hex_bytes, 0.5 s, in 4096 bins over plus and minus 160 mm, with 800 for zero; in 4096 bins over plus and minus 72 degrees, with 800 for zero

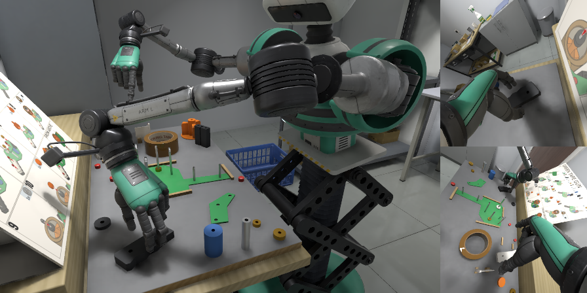R -256 228 851, 0 100 0, 0 0 -100, 72, tips 15 -12 123, 16 106 124, 6 44 75, -10 40 66, -21 39 60. L -150 382 417, 1 100 0, -74 1 68, 57, tips 15 -11 124, 24 -83 125, 6 -83 125, -10 -40 66, -22 -39 60. Base. Camera 440, 0 43 90, 100 1 0

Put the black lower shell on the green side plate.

80080080080080080040680080080080080080080080080080080080080080080080F7F99077F880A80DCB48017B58018018568018008B2801800800800800800800800800800
